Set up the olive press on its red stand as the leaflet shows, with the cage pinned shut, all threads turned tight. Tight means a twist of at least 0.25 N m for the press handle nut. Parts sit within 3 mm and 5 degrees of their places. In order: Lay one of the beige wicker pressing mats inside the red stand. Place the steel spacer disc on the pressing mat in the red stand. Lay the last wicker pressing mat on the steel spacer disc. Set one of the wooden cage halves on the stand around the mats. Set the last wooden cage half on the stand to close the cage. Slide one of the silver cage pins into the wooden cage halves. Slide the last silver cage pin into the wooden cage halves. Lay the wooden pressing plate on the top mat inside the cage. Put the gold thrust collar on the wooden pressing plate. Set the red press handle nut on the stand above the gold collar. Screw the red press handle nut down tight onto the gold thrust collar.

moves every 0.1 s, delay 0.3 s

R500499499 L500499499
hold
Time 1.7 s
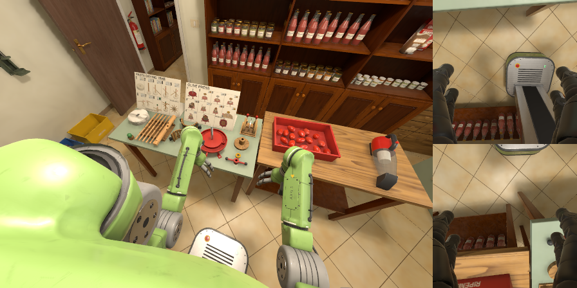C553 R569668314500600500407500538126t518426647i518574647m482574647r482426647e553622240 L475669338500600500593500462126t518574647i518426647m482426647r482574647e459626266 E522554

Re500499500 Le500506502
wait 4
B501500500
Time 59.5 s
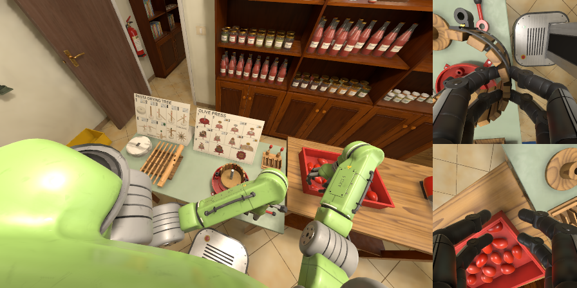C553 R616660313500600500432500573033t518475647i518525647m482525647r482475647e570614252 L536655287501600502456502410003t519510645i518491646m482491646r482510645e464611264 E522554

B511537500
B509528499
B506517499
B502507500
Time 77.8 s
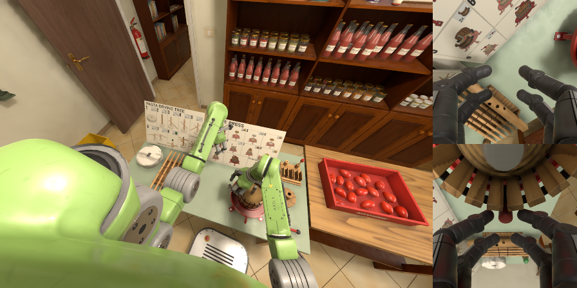C553 R521670317463592511472500404031t518478646i518525646m482519646r482481646e549629235 L500660364501600500548499412034t519525646i518475647m482475646r482525646e471614295 E522554

R500499499
hold
R500494499
R500485499
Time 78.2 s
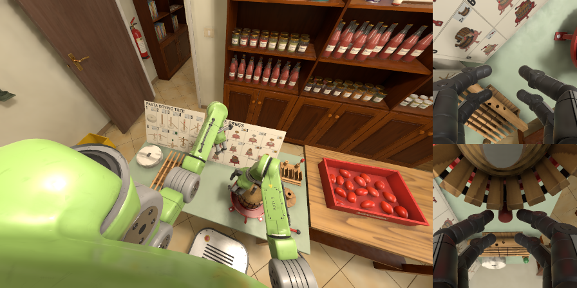C553 R521670317463592511472500404027t518479647i518522646m482521646r482479646e549629235 L500660364501600500548499412034t519525646i518475647m482475646r482525646e471614295 E522554

R506478501499504499500t500499500i500501500m500501500r500499500
R517474505497510498500
R531477511495517497500
R545485518494525495500
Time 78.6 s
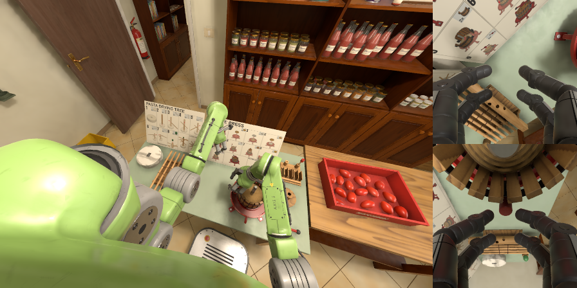C553 R522664318463592512469500405026t518479647i518521646m482521646r482479646e549628236 L500660364501600500548499412034t519525646i518475647m482475646r482525646e471614295 E522554

R554495521493530494500
R558503522494533494500
R558508522495534494500
R558509522497534494500
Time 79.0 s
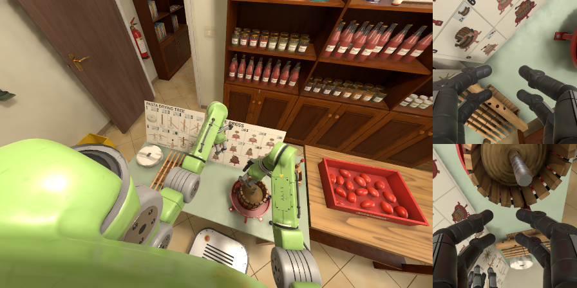C553 R540658325474595515439495421028t518478647i518522646m482522646r482478646e551624243 L500660364501600500548499412034t519525646i518475647m482475646r482525646e471614295 E522554

R559509522499535494500
R559509522500535495500e513498519
R559509523501534495500
R559510522503534495500
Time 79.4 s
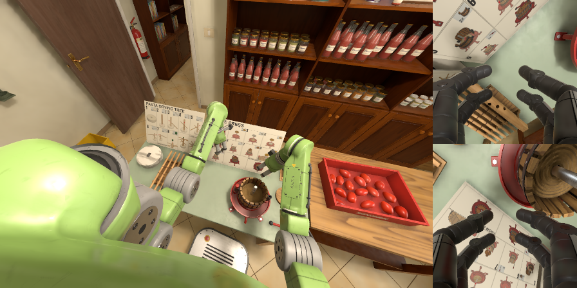C553 R566662335489598519408497462028t518478647i518522646m482522646r482478646e556624252 L500660364501600500548499412034t519525646i518475647m482475646r482525646e471614294 E522554

R559510522504535495500 L500500499
R558509523506535496500
R558508523507534496500
R558509522508534496500
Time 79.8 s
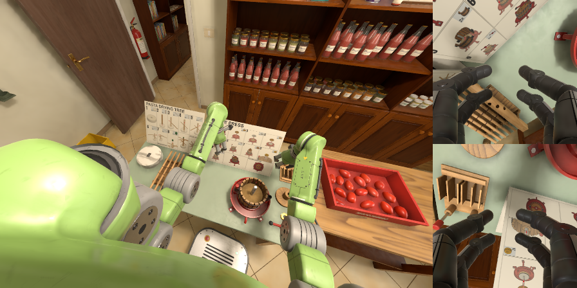C553 R592667345506597522401503513028t518478647i518522646m482522646r482478646e563624261 L500660364501600500548499412034t519525646i518475647m482475646r482525646e471614294 E522554

R553509520509531496500
R546508518509526497500
R534509514508519498500
R520511509505510498500
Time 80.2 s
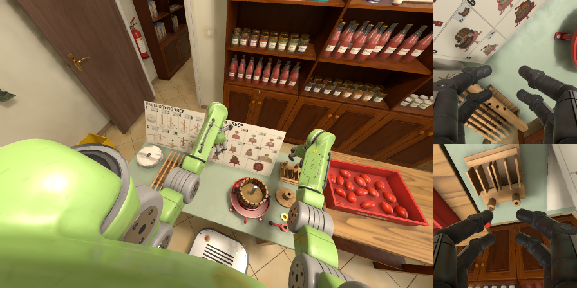C553 R617671355522595524419503559028t518478647i518522646m482522646r482478646e571621270 L500660364501600500548499412034t519525646i518475647m482475646r482525646e471614294 E522554

R509510504503504499500
hold
hold
hold
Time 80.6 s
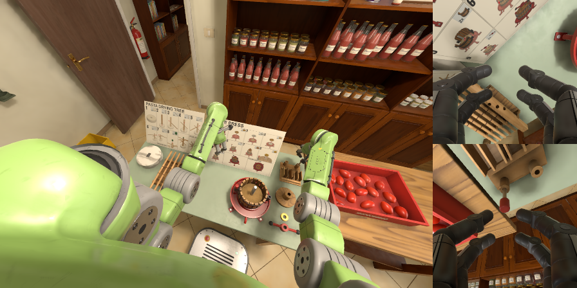C553 R628675360528592526431500573028t518478647i518522646m482522646r482478646e575619274 L500660364501600500548499412034t519525646i518475647m482475646r482525646e470614294 E522554

hold
R501506502500500499500
R503512504
R504514505
